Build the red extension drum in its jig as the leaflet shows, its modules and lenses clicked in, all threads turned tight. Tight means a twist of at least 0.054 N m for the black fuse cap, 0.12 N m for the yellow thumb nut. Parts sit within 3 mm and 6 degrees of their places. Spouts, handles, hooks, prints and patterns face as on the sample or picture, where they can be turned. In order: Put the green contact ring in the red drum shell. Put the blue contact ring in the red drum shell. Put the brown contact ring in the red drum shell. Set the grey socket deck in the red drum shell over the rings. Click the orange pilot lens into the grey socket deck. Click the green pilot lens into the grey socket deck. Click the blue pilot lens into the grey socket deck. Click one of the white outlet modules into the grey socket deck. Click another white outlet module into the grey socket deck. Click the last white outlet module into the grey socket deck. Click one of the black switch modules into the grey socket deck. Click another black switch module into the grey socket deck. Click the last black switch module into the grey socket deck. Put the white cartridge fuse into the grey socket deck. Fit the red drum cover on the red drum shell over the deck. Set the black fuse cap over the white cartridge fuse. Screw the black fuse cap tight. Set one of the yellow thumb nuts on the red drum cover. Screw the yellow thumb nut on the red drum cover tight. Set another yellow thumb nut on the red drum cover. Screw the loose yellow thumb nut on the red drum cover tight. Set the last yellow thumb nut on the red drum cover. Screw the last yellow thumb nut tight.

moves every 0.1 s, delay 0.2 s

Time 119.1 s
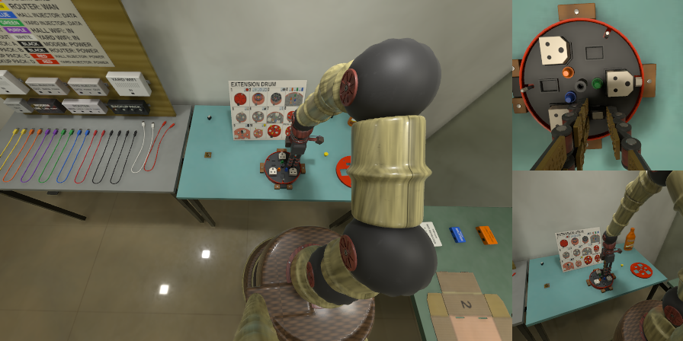C562 R540702368500600500503500600024e543548308

R503485502
R506478506500501500500
R513475515500507500500
R522477526500514500503
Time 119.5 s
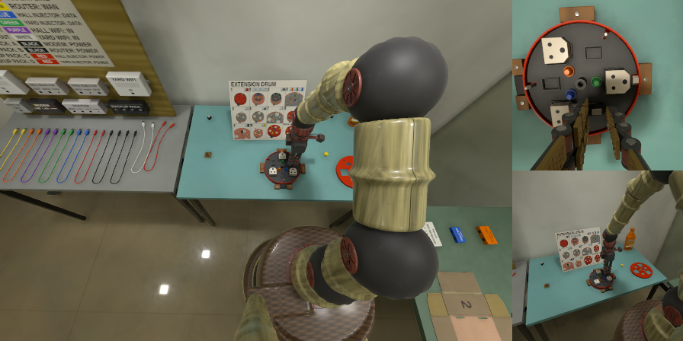C562 R541698369500600500503500600024e543546306

R532484538500521500500
R539490548500527500500
R544495552500533500500
R545497554501537500500
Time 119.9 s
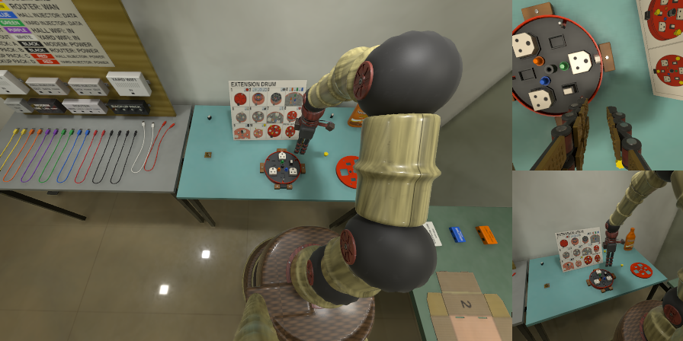C562 R551690381500600500525500597027e547545307

R545498553501540499500
R544498553501542499500
R544499553501543499500
R544500554501543499500
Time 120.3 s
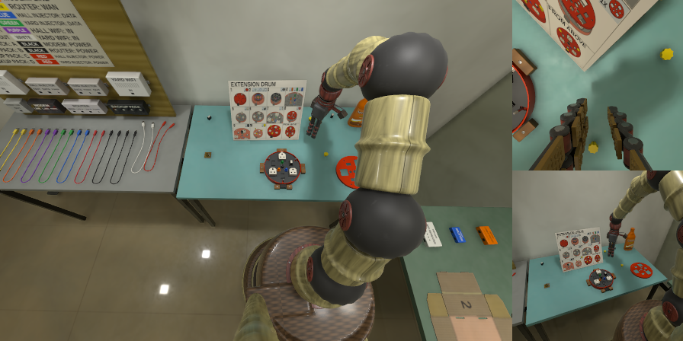C562 R569689402500600499570501571027e555553320

R544502554501542499500
R542505552501541499500
R538511547502539499500
R533515540502536499500
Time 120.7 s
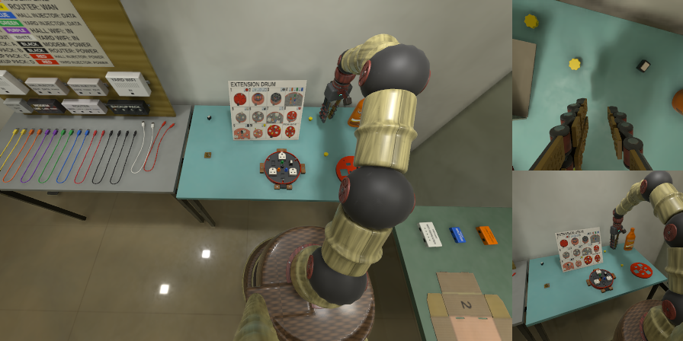C562 R587690424499600499598501519027e564567334

R523518529501531499500
R515518519501525499500
R506514509502517499500
R501508503502510499500
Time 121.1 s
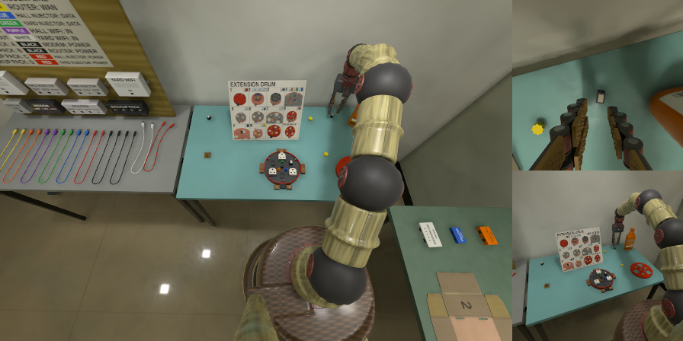C562 R600698439500600499595500468027e572587347

R499502500
hold
R499499499500500500500
hold
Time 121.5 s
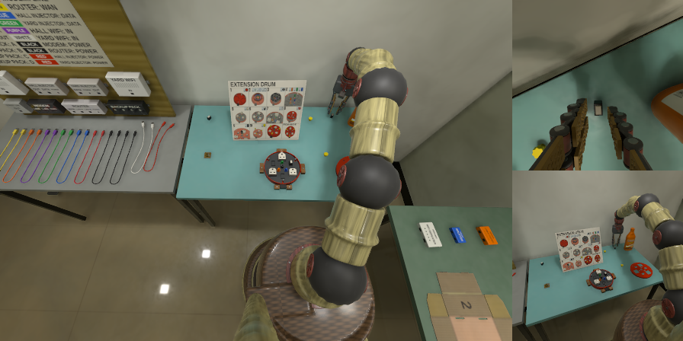C562 R601701440500600500591500459027e573588348

hold
R499501499
R500504498
R500509498
R500511498
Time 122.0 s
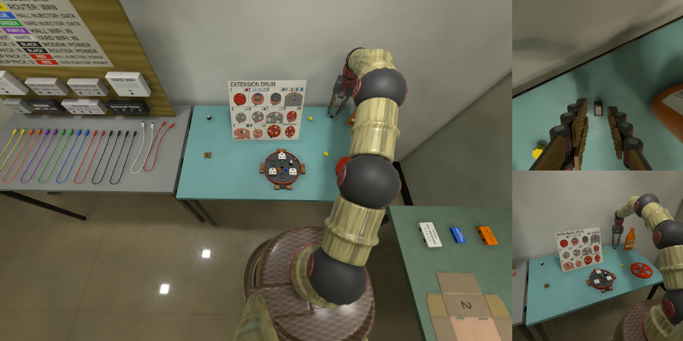C562 R601701440500600500591500459027e573589348

R499510499
R499506499500500500473
hold
hold
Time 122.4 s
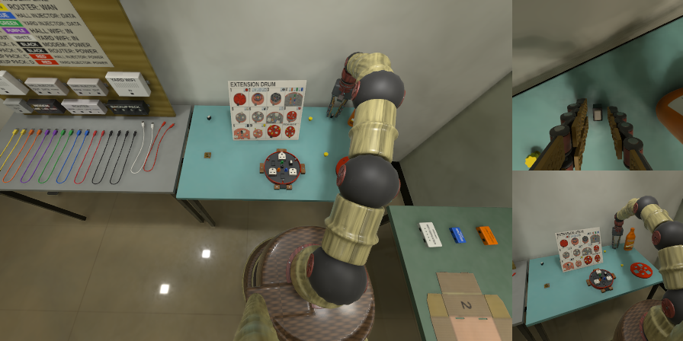C562 R601706440500600500591500459027e573591349

hold
hold
hold
hold
hold
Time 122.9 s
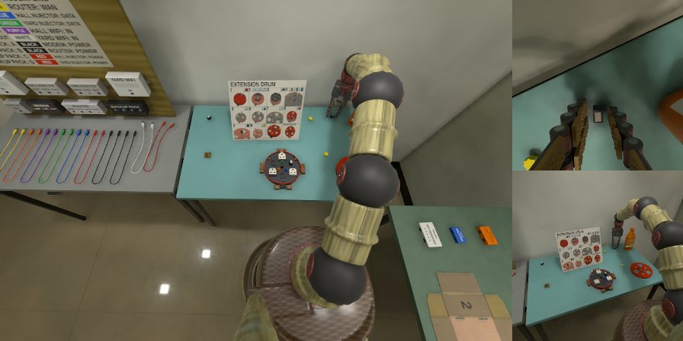C562 R601706440500600500591500459027e573592349

hold
hold
hold
hold
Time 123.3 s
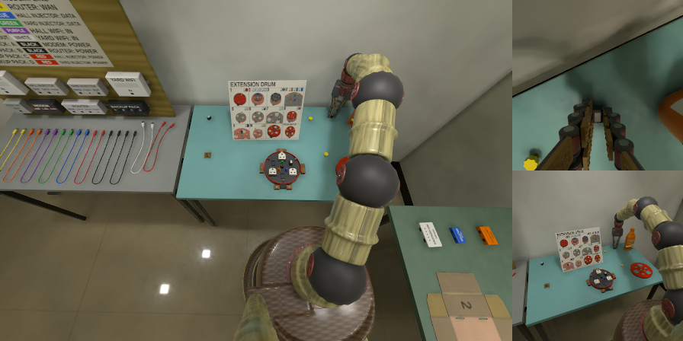C562 R601706440500600500591500459012e573592349

hold
hold
hold
R499496499
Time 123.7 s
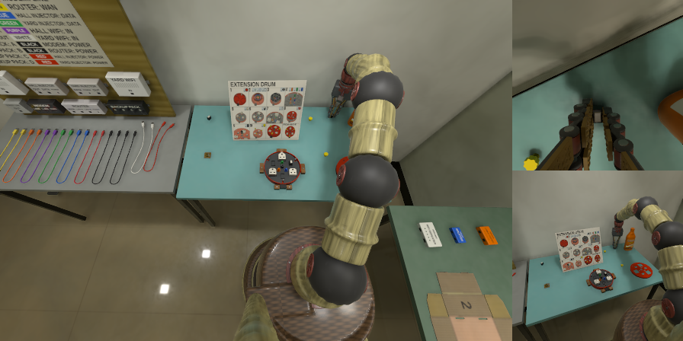C562 R601706440500600500591500459012e573592349

R499492499
R499484498
R497476496
R492470489
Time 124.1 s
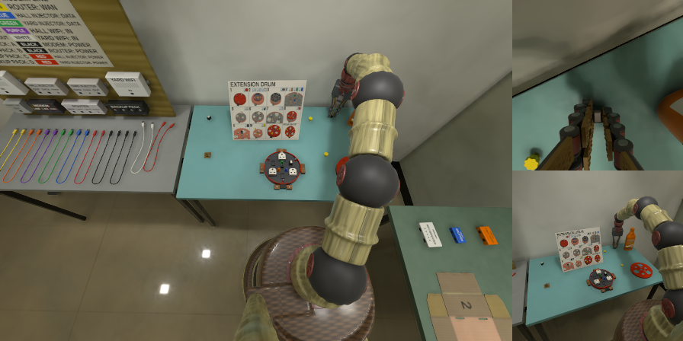C562 R601706440500600500591500459012e573591349

R484469480500498500500
R475472468500497500500
R467477459500496500500
R462486451499495500500
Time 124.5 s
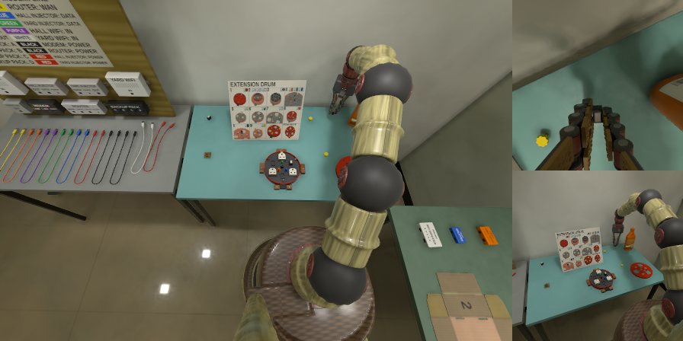C562 R598696436500600500592500460012e571582344

R460492449499495500500
R459497448499494500500
R459498448499494500500
R459498447499493501500
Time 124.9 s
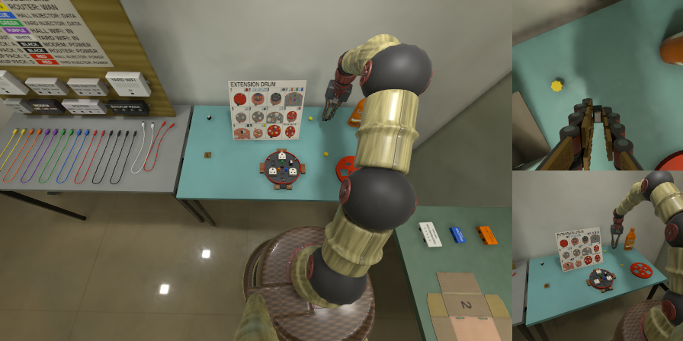C562 R581690416501600501594500467012e560561329

R459498447499493501500
R459498447499493501500
R459498448499493500500
R459499448499493500500
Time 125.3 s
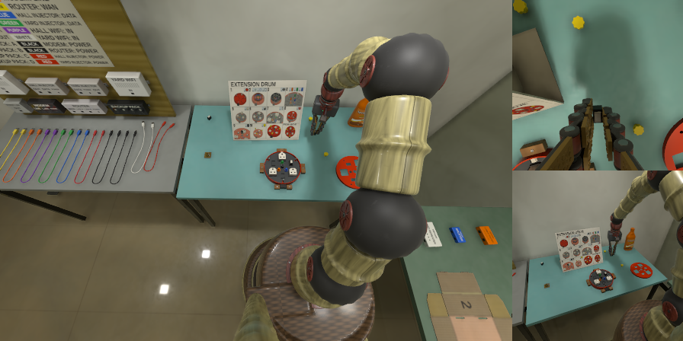C562 R567690398501600501597500475012e554552319

R459499448499493501500
R460500448499493501500
R461501449499494501500
R464503453499494501500
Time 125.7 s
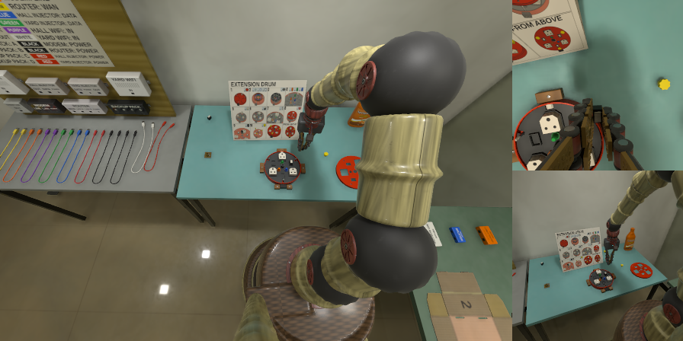C562 R550690378501600501599499484012e547544305

R468505459499495501500
R475508469499495501500
R483509478499496501500
R491508488
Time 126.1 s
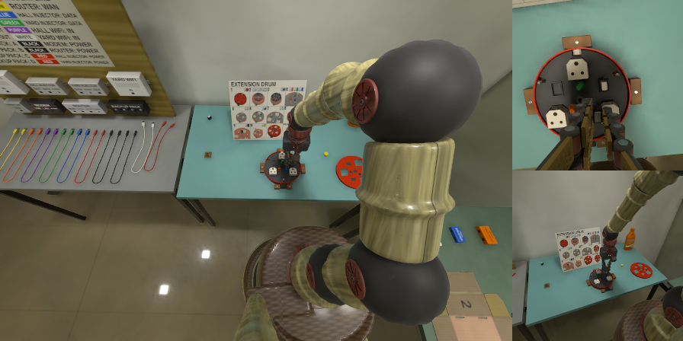C562 R535691359501600501600499493012e541540295

R496504494500499501500
R499502497
hold
hold
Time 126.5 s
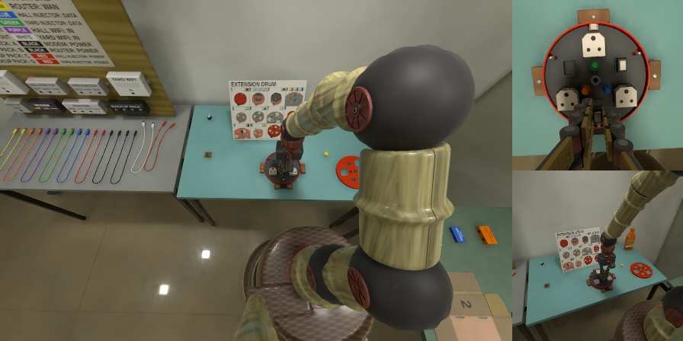C562 R530695353501600500600499497012e539541293

hold
R501500500500499500500
R501502500500498500500
R501505500499498500500
R501508500500498500500
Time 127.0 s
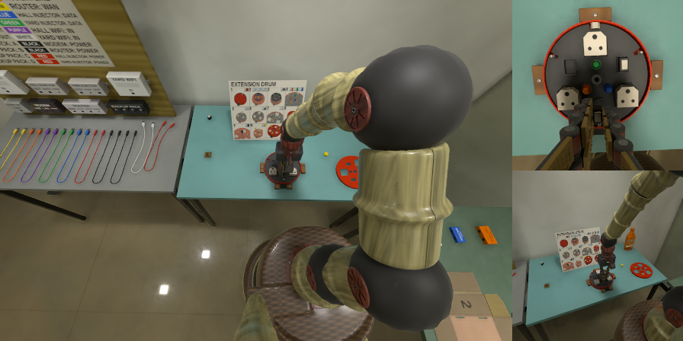C562 R530695353500600500600500498012e539541294

R501509499
R500508499
R500507500
R501506500
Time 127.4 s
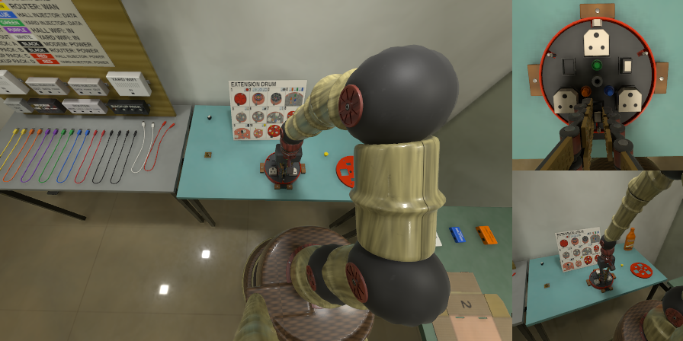C562 R530699353501600500600499500012e538543296

R501506499
R500507499
R500508500
R500509500
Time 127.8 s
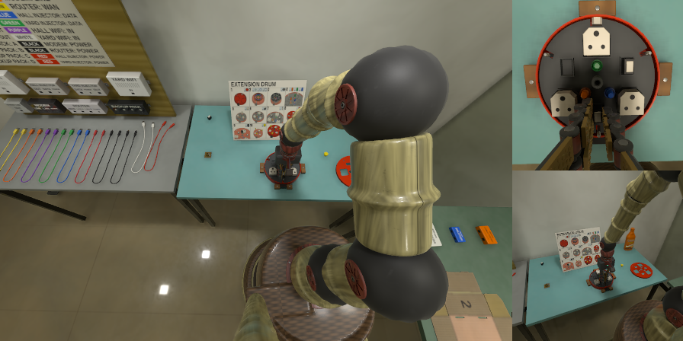C562 R530702353501600500600499500012e538544299

R500510499500500501500
hold
R500509499
hold
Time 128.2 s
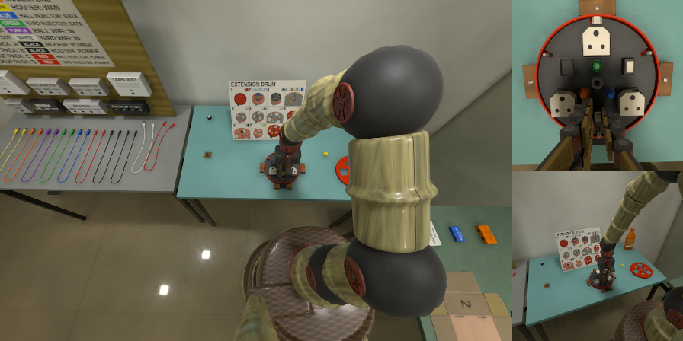C562 R529702354500600500600500500012e537545301

hold
R500504499
R500500499500500500510
R500499499500500500506
hold
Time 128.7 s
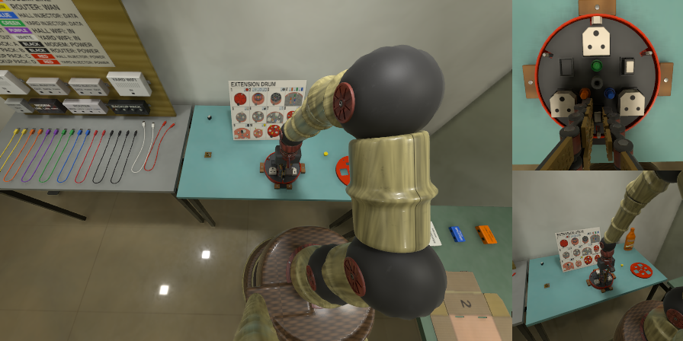C562 R530702354501600499600499500012e538545300

hold
hold
hold
R501497499
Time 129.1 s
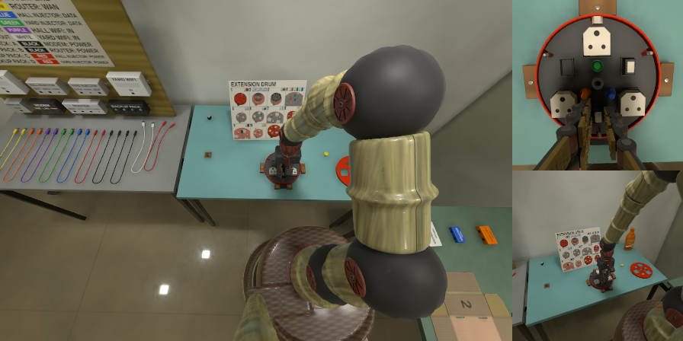C562 R530702353501600499600499500018e538544299

R501495499
R501492500
R499486501
R496480502
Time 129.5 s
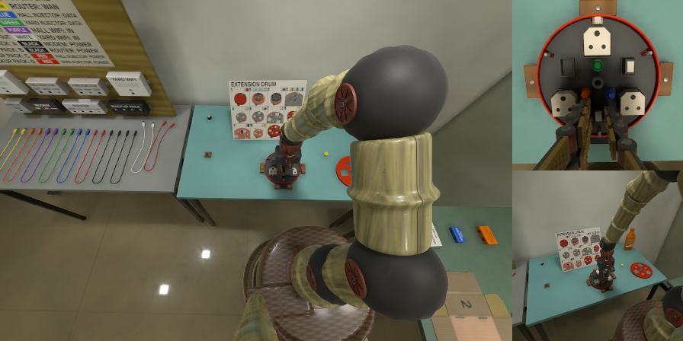C562 R530701353501600499600499500018e538544299

R487476507500498500500
R476477513500496500516
R463482522500493500500
R453489528500491501500
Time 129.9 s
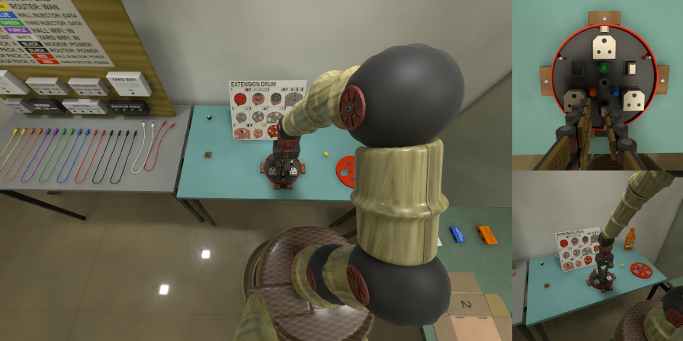C562 R526694355501600500600499501018e537541295

R447494532500489501500
R445496534500488501500
R446498535500487501500
R447498537500486501500
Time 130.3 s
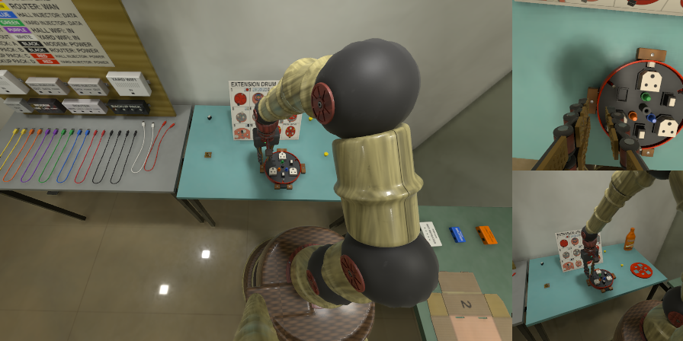C562 R507690367501600499599499515025e530543300

R449499539500484501500
R450499541501483501500
R452500543501483501500
R453499545501483501500
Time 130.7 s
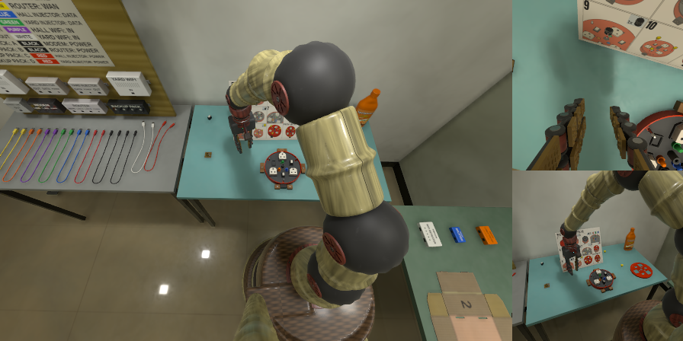C562 R486689383501600499594499535034e520550311

R456499548501483501500
R458499549501483501500
R460499550501484501500
R461500551501484501500
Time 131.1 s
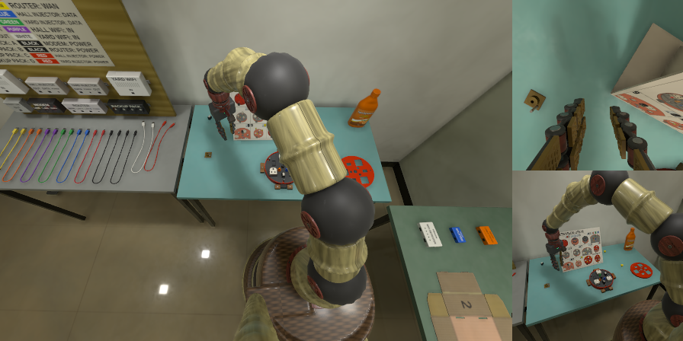C562 R467690402502600499583499556034e509562323

R465502549501485501500
R469504547501487501500
R473508542501489501500
R477512537501489501500
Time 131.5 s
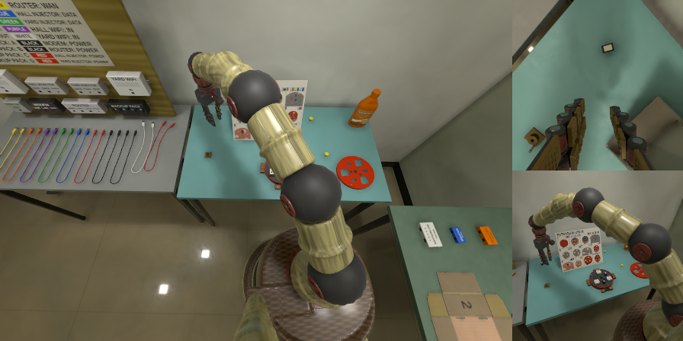C562 R452690422501600499569500572034e500579336

R482516530501490501500
R487517522501491501500
R493516513501493501500
R498511505501495501500
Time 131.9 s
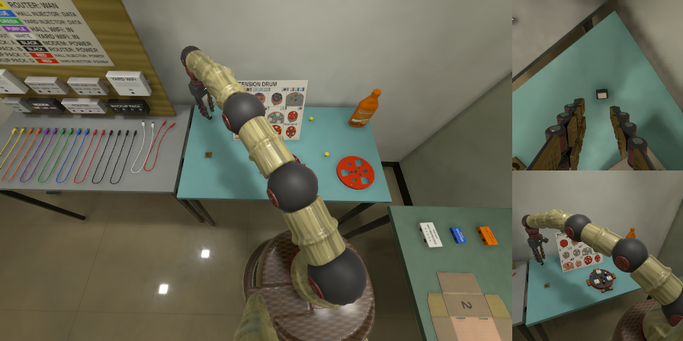C562 R442697437501600499556500583034e493609347

R501504501
hold
hold
hold
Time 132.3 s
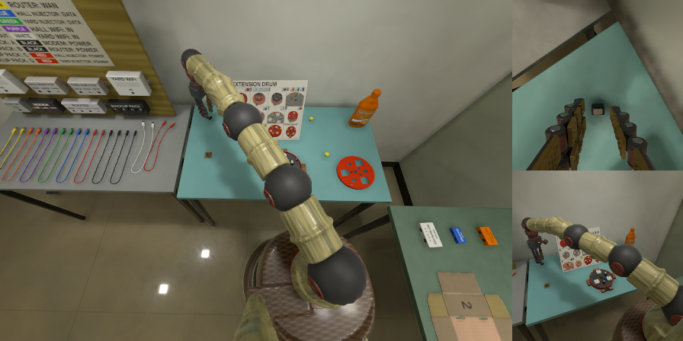C562 R441700440501600499552500585034e492615349

hold
R503499497
R503498496
R503498496
hold
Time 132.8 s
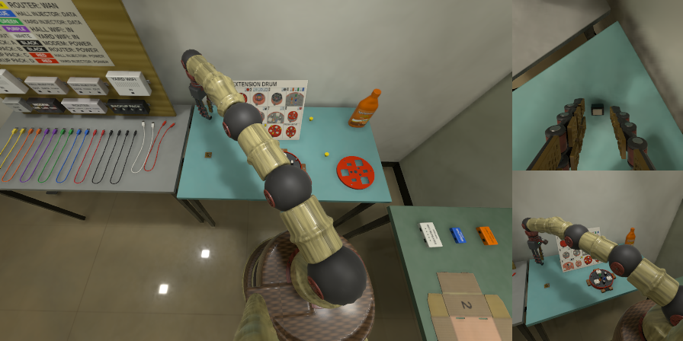C562 R442701440500600499552500585034e492615349

R502497497
hold
hold
R502500498
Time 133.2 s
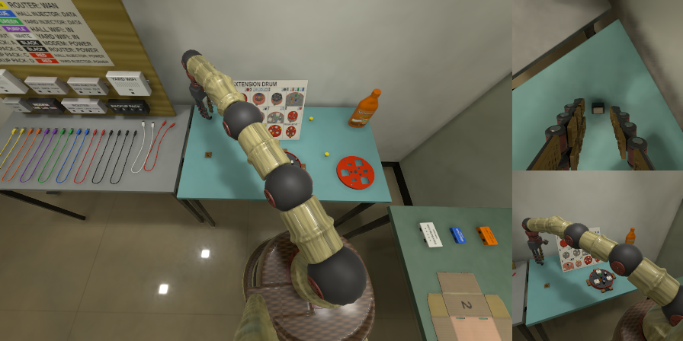C562 R442700439500600499553500585034e492613349

R502503498500501500500
R502507498501502500500
R502509498
R502508498
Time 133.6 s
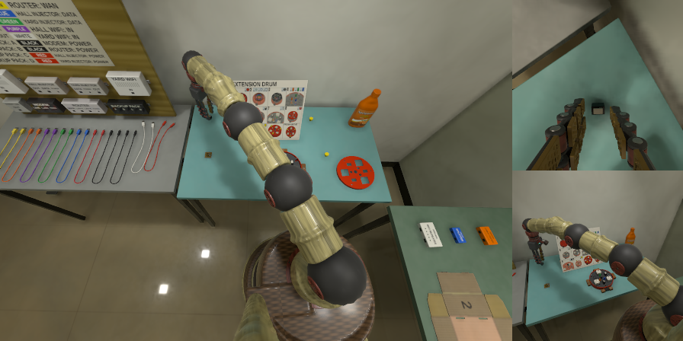C562 R442702439501600499553500585034e492614349

R502507497500500500474
R502503498
hold
R502497498500500501500
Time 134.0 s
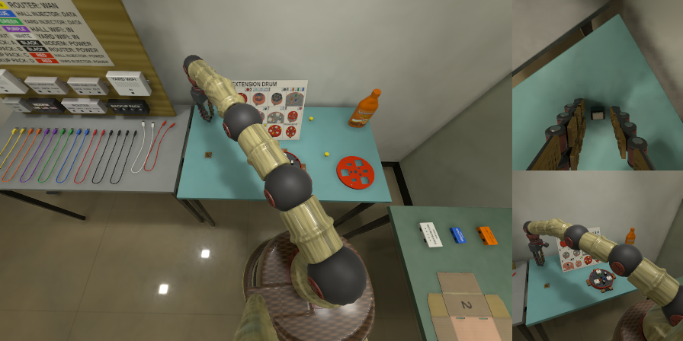C562 R442706439501600500554500584034e492615349

hold
hold
hold
hold
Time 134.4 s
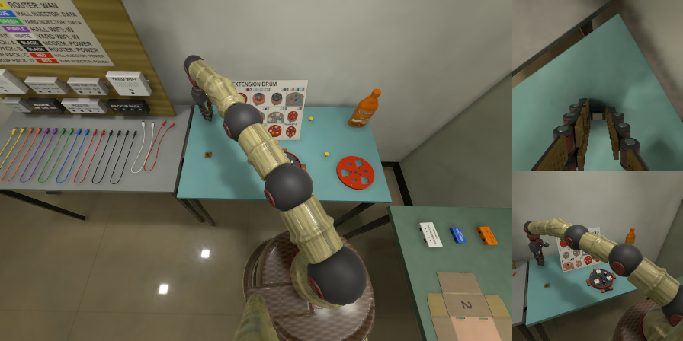C562 R442706439500600500554500584019e492615349

hold
hold
hold
hold
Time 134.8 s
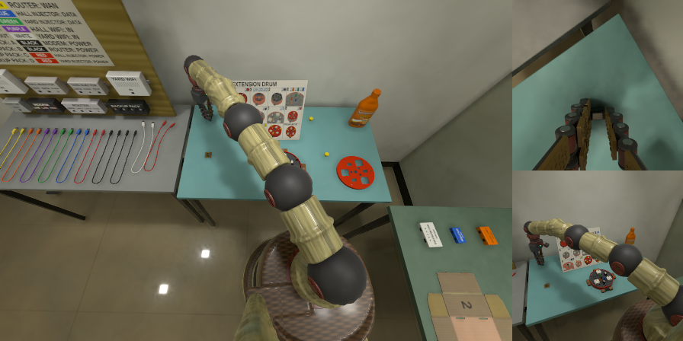C562 R442706439500600500554500584018e492615349

hold
R501496498
R501492498
R502484497
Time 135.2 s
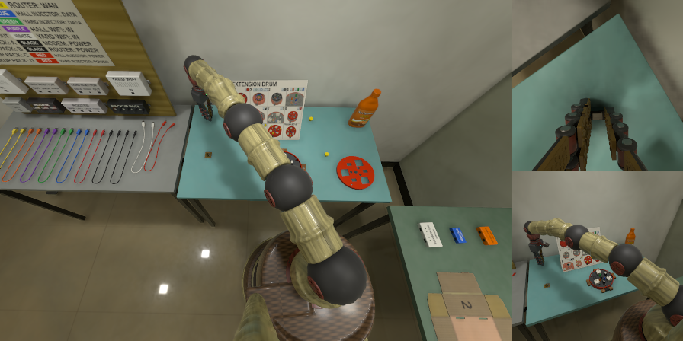C562 R442706439500600500554500584018e492615349

R504476494
R509470487500499500500
R515468478500497500500
R522472468500496500500
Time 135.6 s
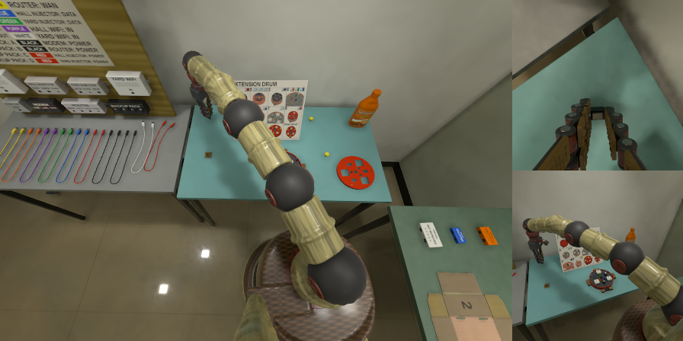C562 R443700438500600500554500584018e493611348

R527479462500495500500
R530487457499494499500
R535491453499493499500
R540494448499492499500
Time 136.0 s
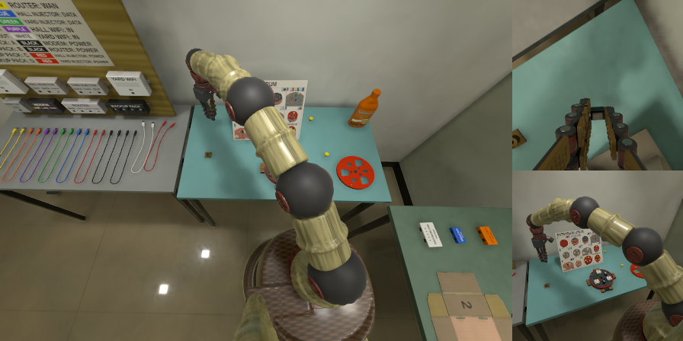C562 R451691426499600501549499587018e498587340

R546496446499490500500
R548497448499489500500
R551498452499489499500
R554498455499490499500
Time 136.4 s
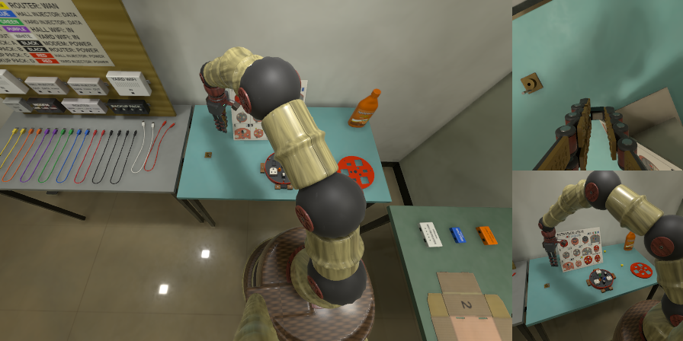C562 R467689405499600501538499593018e507566327

R556498458499490499500
R559498461499489499500
R560499464499489499500
R560501466499490499500
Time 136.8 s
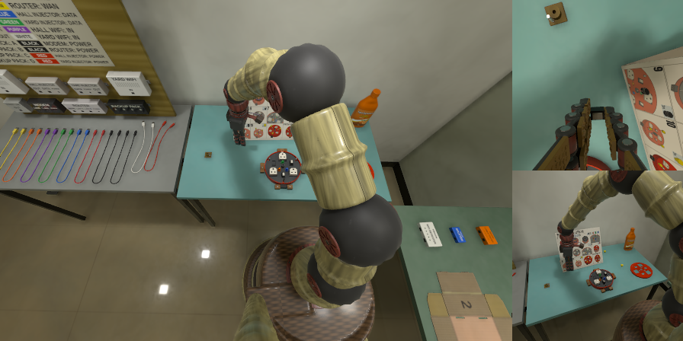C562 R488689387499600501524499597018e518553314

R557503471499491499500
R551506475499492499500
R540508482499493499500
R528509487499494499500
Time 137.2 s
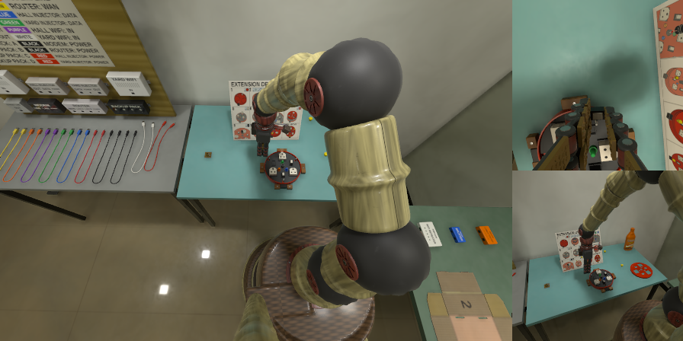C562 R510691374499600501510499599018e529546305

R516507494500496499500
R508505497500498499500
hold
hold
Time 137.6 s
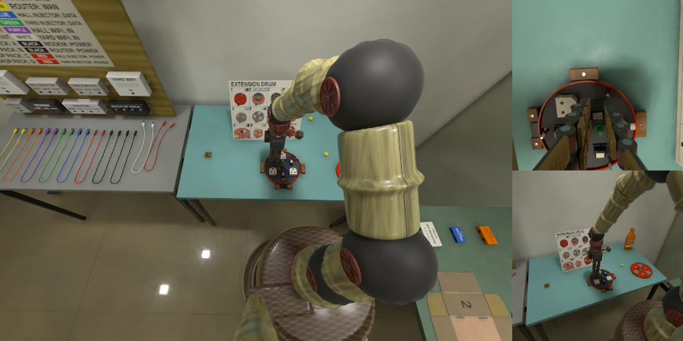C562 R520694369500600500503500600018e534545303

hold
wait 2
R501498500
R500498501
hold
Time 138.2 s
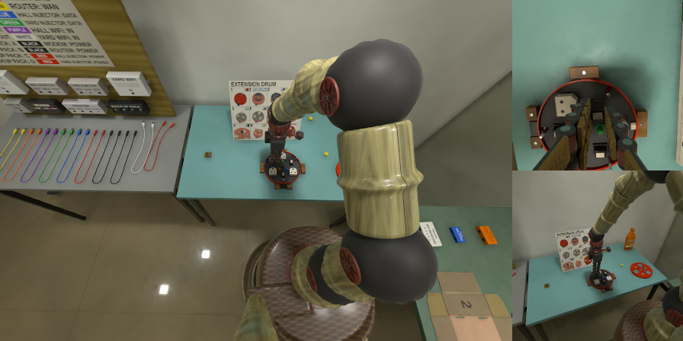C562 R521695369501600500503500600018e534545304

hold
R501499499
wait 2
R501500499
R501502499
R500505499
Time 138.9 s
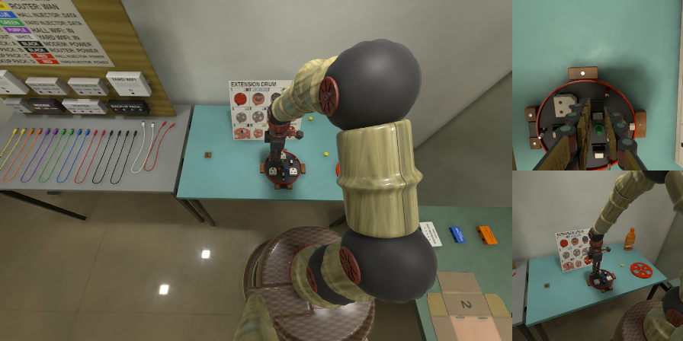C562 R520695369500600500503500600018e534546304

R500508499
R500509499
R501509500
R501507500
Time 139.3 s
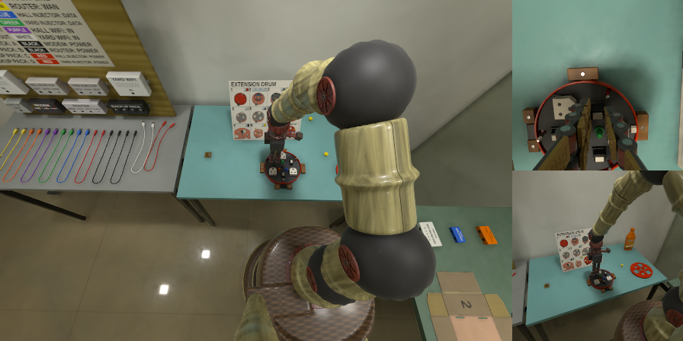C562 R520697369501600500503500600018e534547306

R501506499
R501505499
R500508499500500501500
R500507500
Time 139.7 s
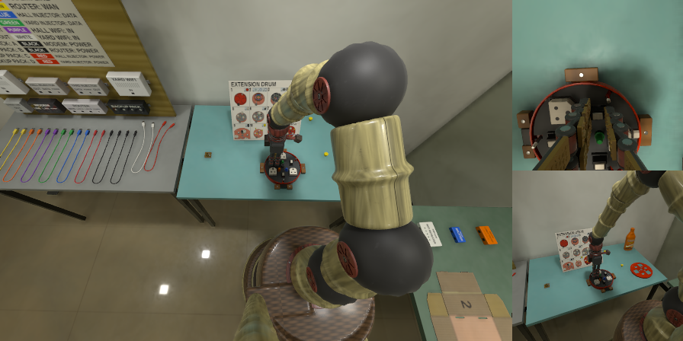C562 R520701369501600500503500600018e533548308

R500509500
R500510500
hold
hold
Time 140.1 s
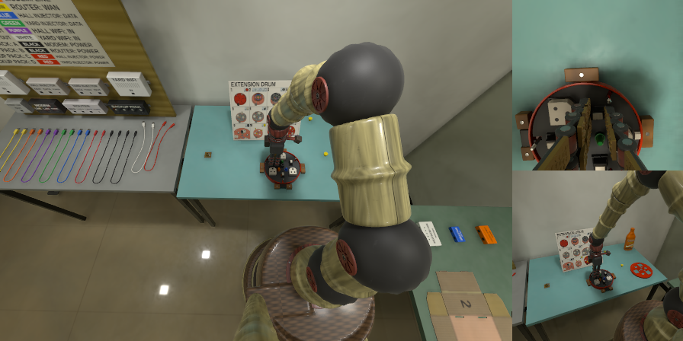C562 R520702370500600500503500600018e533549310

R500504500
R500500500501500500510
R500499500501500500506
hold
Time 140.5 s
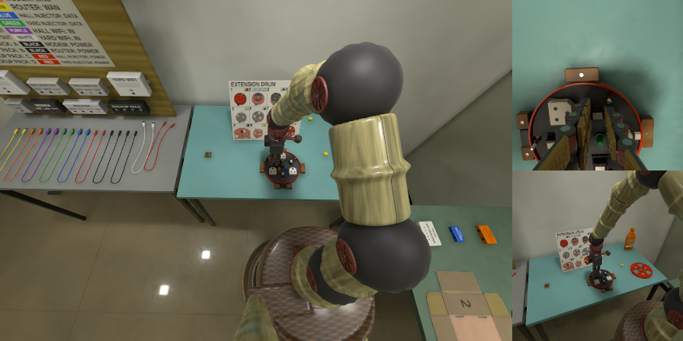C562 R520702370500600500503500600018e533549310

hold
hold
R501497498
hold
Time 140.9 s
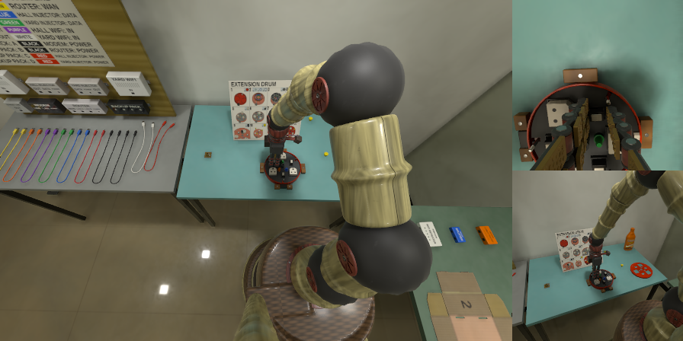C562 R520702370500600500503500600028e533549308

R501495499
R500492499
R498485500
R494479500
